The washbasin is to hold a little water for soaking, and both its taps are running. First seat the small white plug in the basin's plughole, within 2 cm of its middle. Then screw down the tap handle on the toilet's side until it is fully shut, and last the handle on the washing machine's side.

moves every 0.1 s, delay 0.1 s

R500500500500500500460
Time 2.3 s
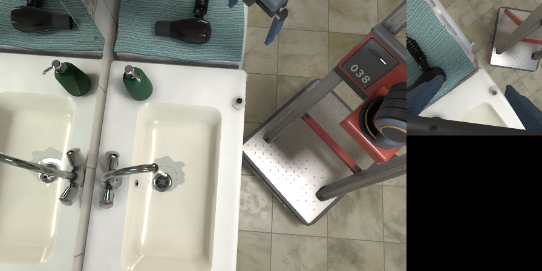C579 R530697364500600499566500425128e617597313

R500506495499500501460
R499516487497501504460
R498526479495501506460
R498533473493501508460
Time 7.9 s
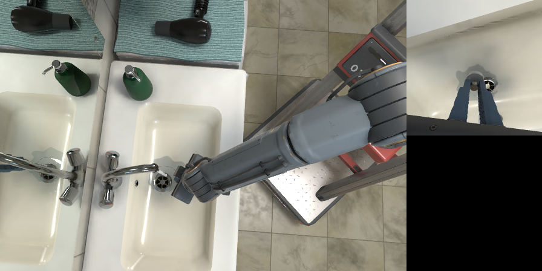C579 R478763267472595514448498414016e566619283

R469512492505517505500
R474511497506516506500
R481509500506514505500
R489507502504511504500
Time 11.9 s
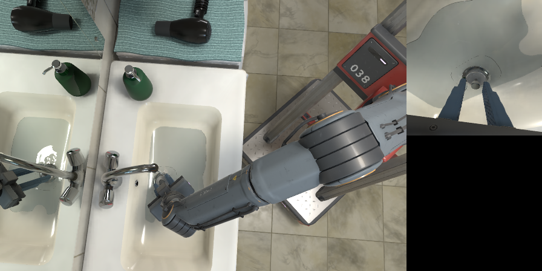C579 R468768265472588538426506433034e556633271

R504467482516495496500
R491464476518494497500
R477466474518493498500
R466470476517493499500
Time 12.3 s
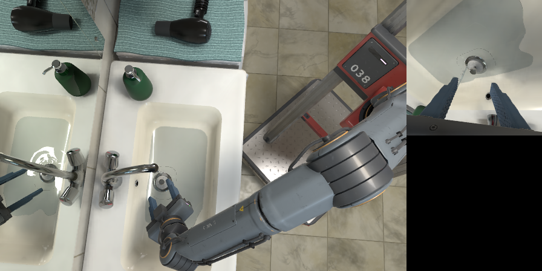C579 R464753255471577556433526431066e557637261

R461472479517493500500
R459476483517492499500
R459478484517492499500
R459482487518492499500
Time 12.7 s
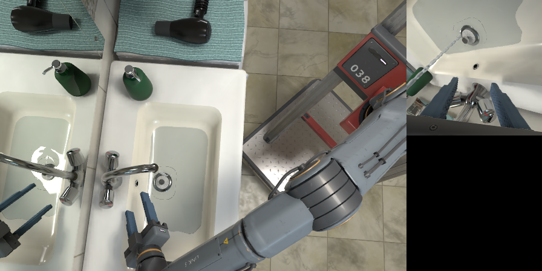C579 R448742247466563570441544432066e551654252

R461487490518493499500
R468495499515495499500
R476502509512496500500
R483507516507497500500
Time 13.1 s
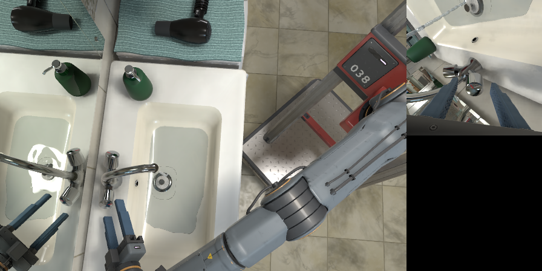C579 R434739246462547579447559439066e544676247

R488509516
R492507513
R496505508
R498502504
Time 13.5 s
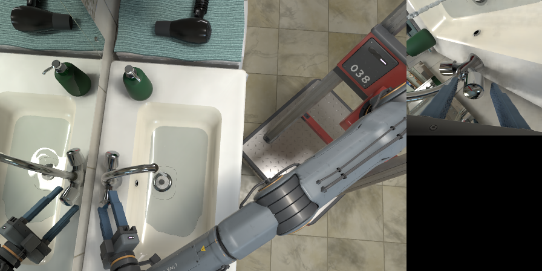C579 R431742251461545580448561440066e542677250

hold
hold
hold
R500500500500500500460
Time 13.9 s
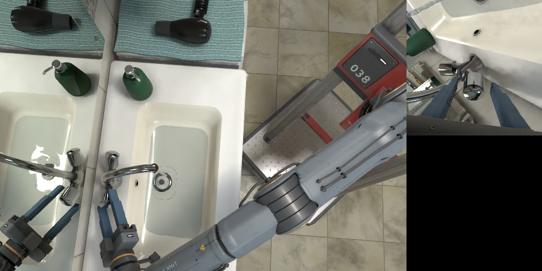C579 R430742252460545580448561440066e542677250

R500500500500500500460
R500500500500500500460
R500500500500500500460
R500500499500500500460
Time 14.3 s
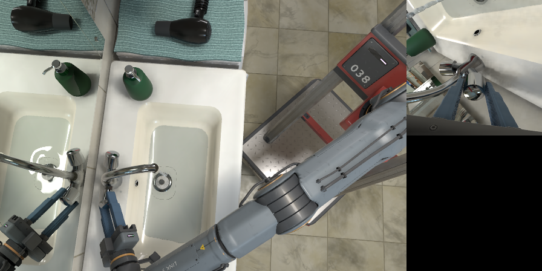C579 R430742252460545580448561440043e542677250

R500500499500500500490
R500500499500499500490
R500501499501496496490
R500501499502493492500
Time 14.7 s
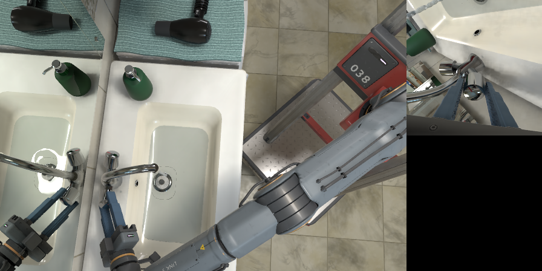C579 R430742252460546579451562439044e542676250

R500501499502490489500
R500501499503489487500
R499501499503488486500
R499501499503488485500
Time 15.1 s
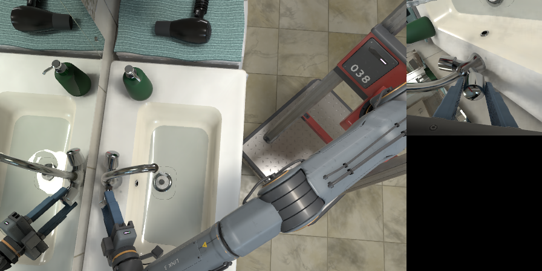C579 R430742252457550575472571436044e544669252

R499501499503488485500
R499501499503488486500
R499501498503488486500
R499501498503488486500
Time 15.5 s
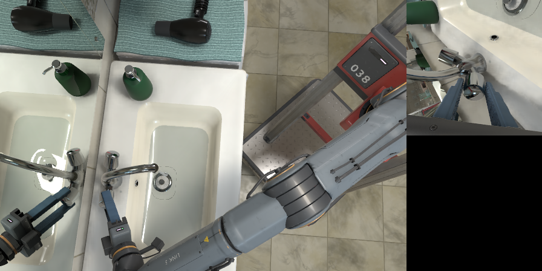C579 R430742252456557569499577436044e545663254

R499501498503488486500
R499501498502488486500
R499502498502488486500
R499502498502488486500
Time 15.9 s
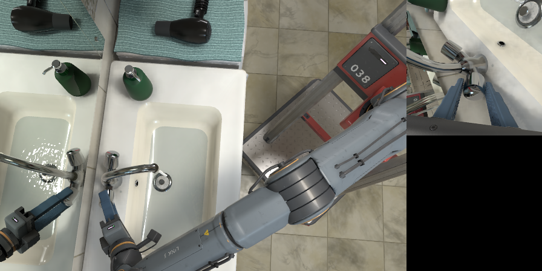C579 R430742252457563565525577441044e545660256

R499502498502488486500
R499502498502488486500
R499502498502488486500
R499502498502487485500
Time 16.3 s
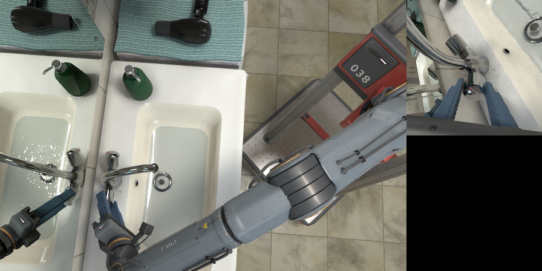C579 R430742251460569560550571451044e545658258

R500502498502487485500
R500502498502488486500
R500502498502488486500
R500502498502488486500
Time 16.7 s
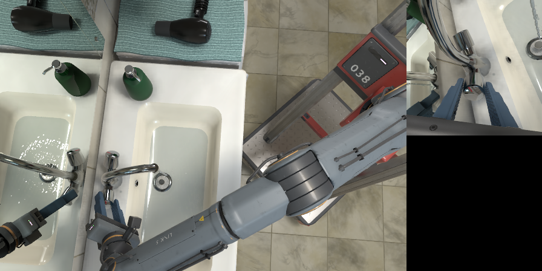C579 R430742251465575556572560464044e544659260

R500502498502488486500
R500502498502489486500
R500502498501491489500
R500502498501494492500
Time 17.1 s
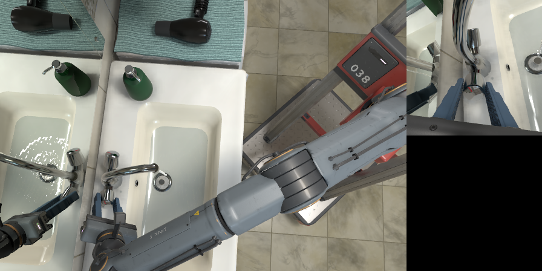C579 R430742251470579554584548476044e542661261

R500502498501494493500
hold
hold
R500502498500494494522
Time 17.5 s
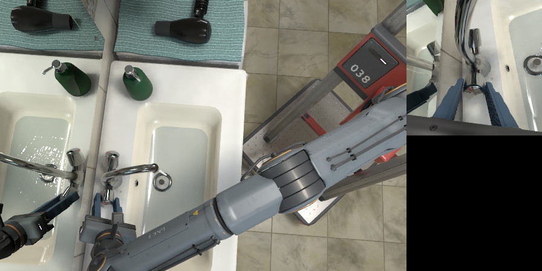C579 R430742251471579555585547477044e542663260

hold
R500502498500495495500
hold
hold
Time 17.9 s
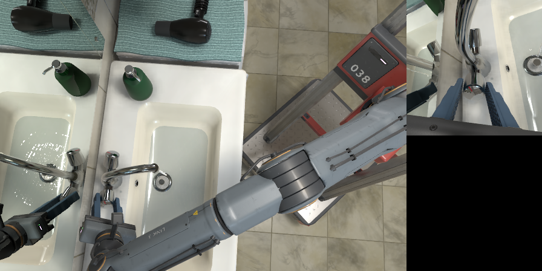C579 R430743251472579554587545479066e541663260

hold
R501499500499499498500
R502496498497503500500
R504491496494508502500
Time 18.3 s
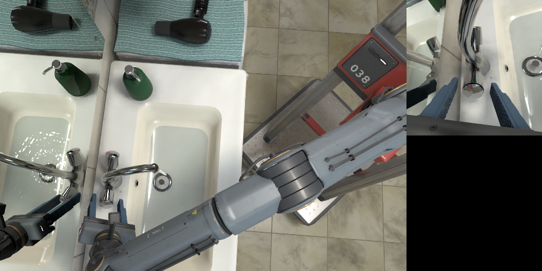C579 R431742250473581553588543478066e541663261

R507485494491512503500
R509479495490515503500
R510475495490516503500
R510473496490516503500
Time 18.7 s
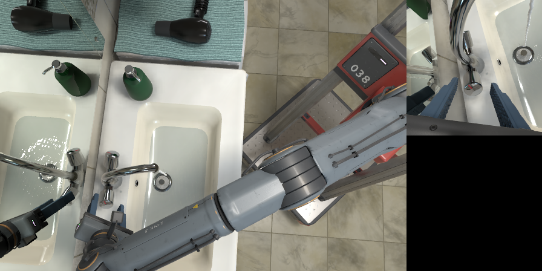C579 R434734248480587546578542455066e542659263

R510471498490516504500
R510472501491516503500
R509472502491517503500
R507473504491517502500
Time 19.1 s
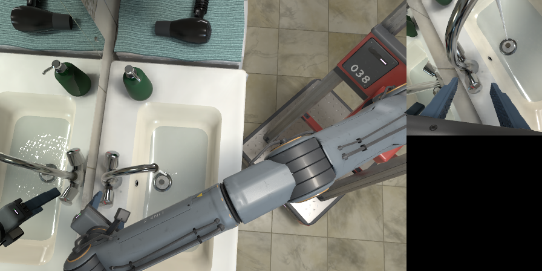C579 R438722248485592537562538431066e544652267

R507474506491517502500
R506476507491517502500
R505478508492517502500
R504482509492517502500
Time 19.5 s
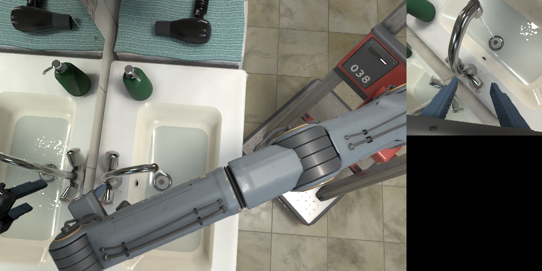C579 R441711251491596528541529414066e545647271

R504483510492517502500
R503485512492517502500
R501488512492517501500
R501490514492517501500
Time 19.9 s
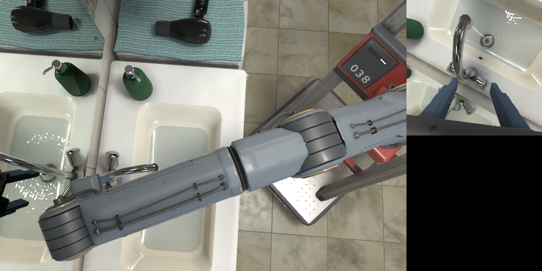C579 R442705256494598518516519403066e545643277

R500493514492517501500
R501494514492517501500
R500498514492517501500
R500499514492517501500
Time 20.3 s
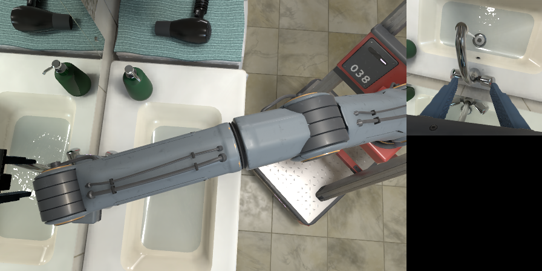C579 R442702262496600508490507401066e546639284

R499501514492517501500
R498503514492517500500
R499504514492517501500
R499507514492517501500
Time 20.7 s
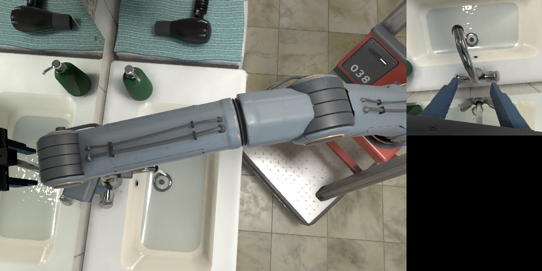C579 R441704268496600497465495407066e548635291

R499508514492517501500
R498510514492517500500
R498511513492517500500
R498512512492517501500
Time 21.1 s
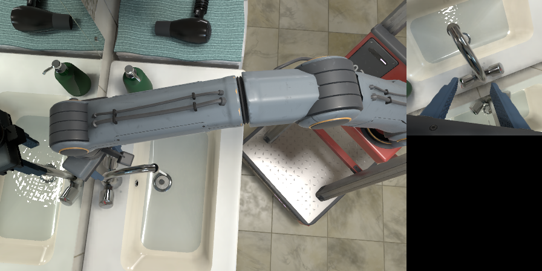C579 R441708274493599486442485420066e550631297

R498513512492517501500
R498515512492517500500
R497517511491517500500
R497517510491517501500
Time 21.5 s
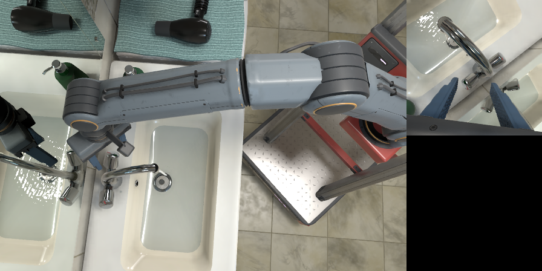C579 R440714279488596476424476440066e552629302

R497519510492517500500
R497519508492517500500
R496520507492517500500
R497519506492517499500
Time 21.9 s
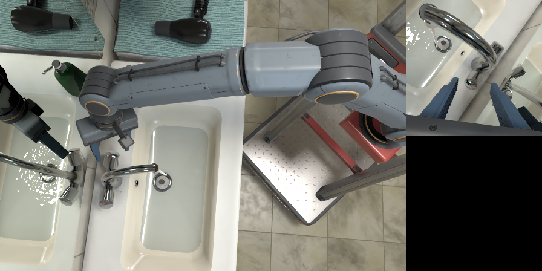C579 R438723282481593469411470465066e553627306

R496521506491517499500
R495520504491517499500
R495520501491517498500
R495519498491515497500
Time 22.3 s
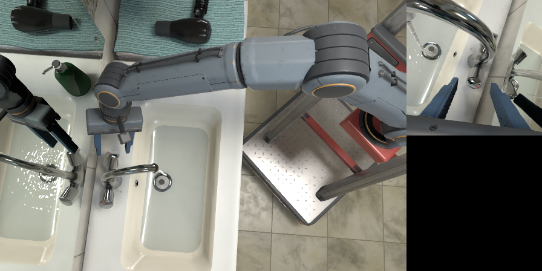C579 R436731284474589462405470493066e552629308

R494519496492513497500
R494519493494510497500
R494519491
R494518490
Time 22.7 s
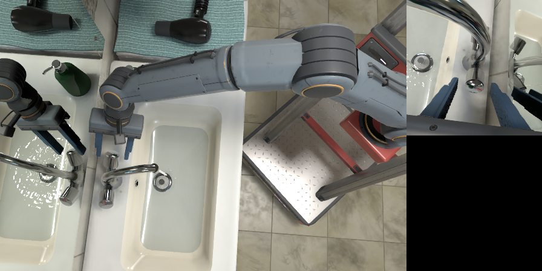C579 R434740281472587458404474510066e548633308

R496513493
R498508497
R499502499
hold
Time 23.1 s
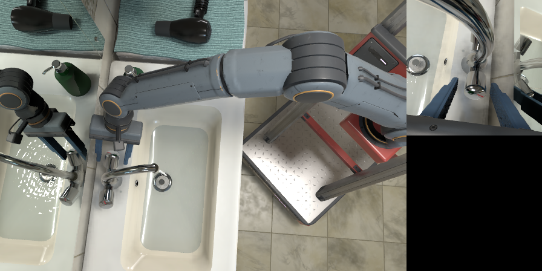C579 R432744279472587459404474510066e546635307

hold
R499499498500500500460
R498499496500500500460
R499499496500500500460
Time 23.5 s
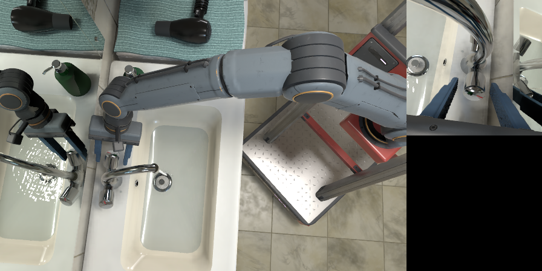C579 R432743278472587459404474510055e546635307

R500500498500500500460
R499499499500500500490
R499499499500500500490
R499499499500500500490
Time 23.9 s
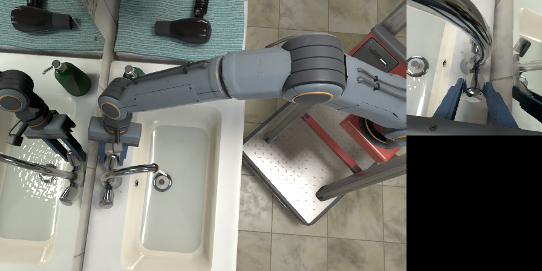C579 R432744278472587459404474510044e546635307

R499499499500500501500
R499499499501497504500
R499499499502494508500
R499499500504491511500
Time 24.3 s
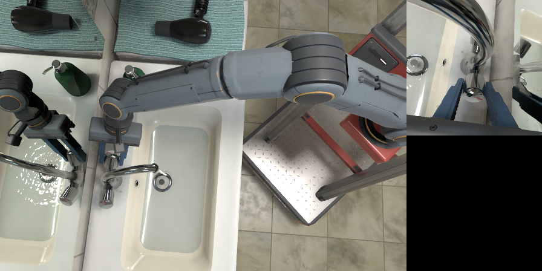C579 R432744278470586459405469505044e547634307

R499499500504489513500
R499499499504488514500
R500499499505488514500
R500499499504489514500
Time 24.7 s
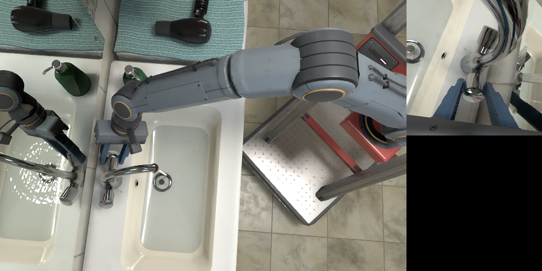C579 R432743278460582459414451487044e550631307

R500499499504489513500
R500499499504489513500
R500499499504488513500
R500499499504488514500
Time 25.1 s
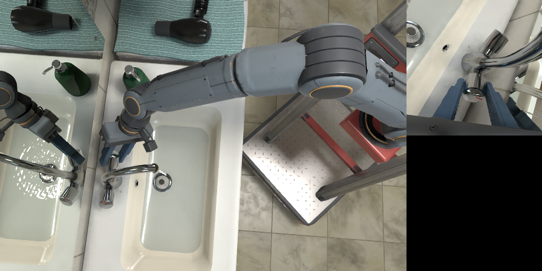C579 R431743278451576456429437470044e552629308

R500499499504488514500
R501500499504489513500
R501500499504489513500
R501500499504488513500
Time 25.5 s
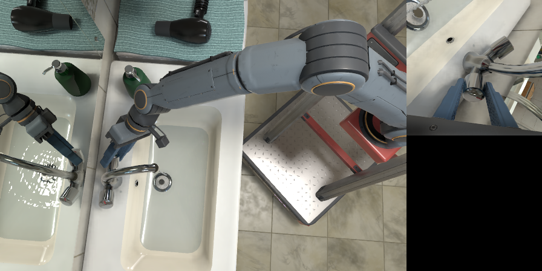C579 R431743278444568453449427454044e553628309

R501500499504488513500
R501500499504488513500
R501500499504488513500
R502500499504487513500
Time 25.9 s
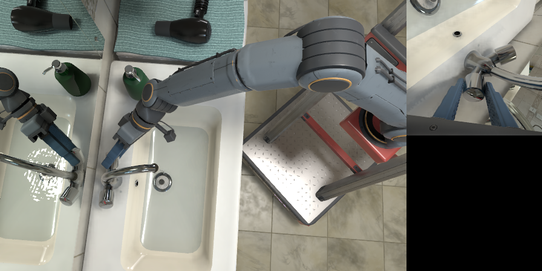C579 R431743278440560447473423443044e552629311

R502500499504487513500
R502501499504488512500
R502501499504487512500
R502501499505487513500
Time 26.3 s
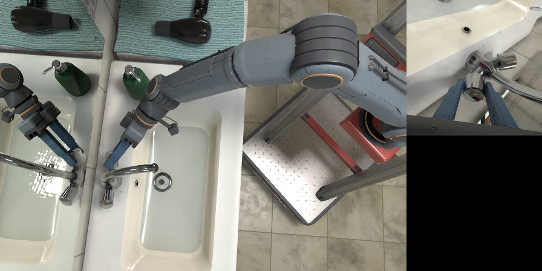C579 R431743278438552441499424435044e550632314

R502501499505488512500
R502501499504490509500
R502501499503492506500
R502501499502494505500
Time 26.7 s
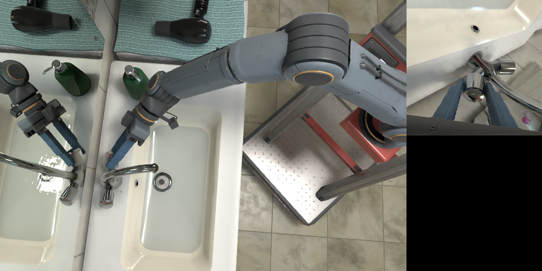C579 R431743278438546436515427433044e548634315

hold
hold
R503502499502494503522
hold
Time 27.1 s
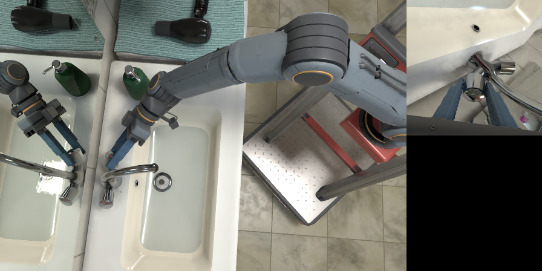C579 R431742278438546436516428433044e548634315

hold
hold
hold
R501500500
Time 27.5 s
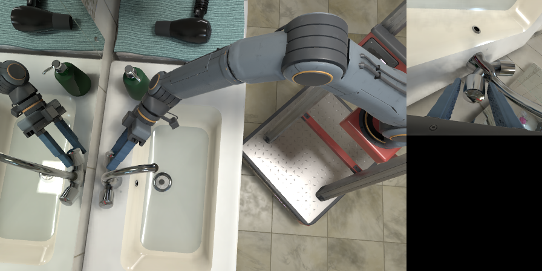C579 R432743278439546435518428433066e547635316

R502498501
R512497505501499500500
R523495511501500499500
R534491516501500498500
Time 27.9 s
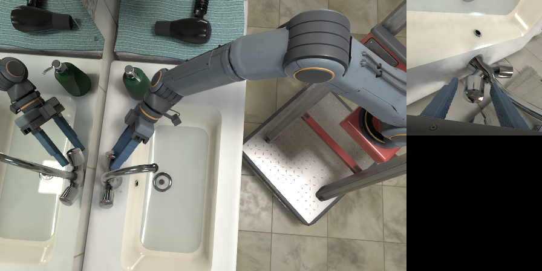C579 R437742280440546435520429432066e550631317

R541488519
R542481521
R539476521
R537471521500499501500
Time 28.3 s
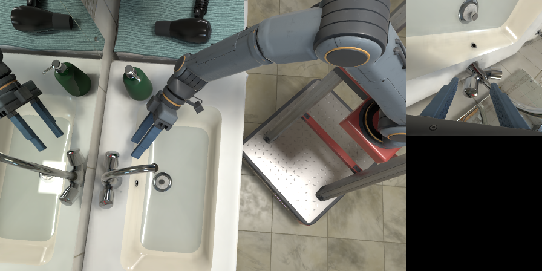C579 R454734289440547435519430431066e563620321

R533469520
R526474516499499501500
R520481510499498501500
R510490504
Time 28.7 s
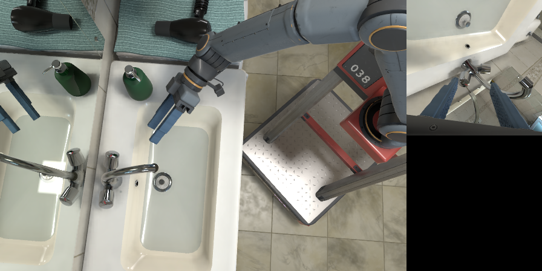C579 R465723296440545434521430432066e575612323

hold
hold
R500500500
hold
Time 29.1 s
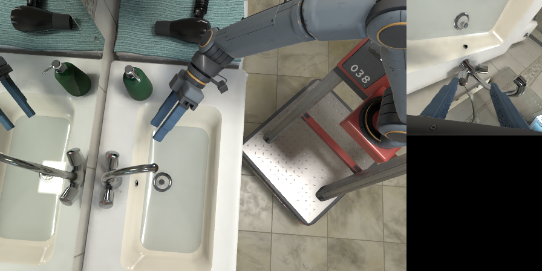C579 R466722296440545434522429432066e576611323

hold
hold
hold
hold
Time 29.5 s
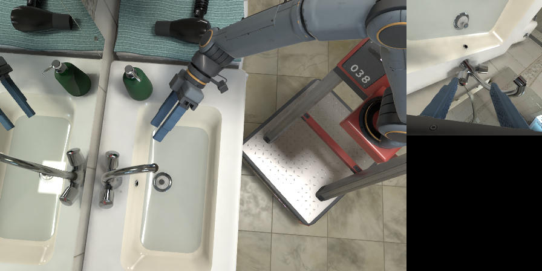C579 R466722296440545434522429433066e576611323

hold
hold
hold
hold
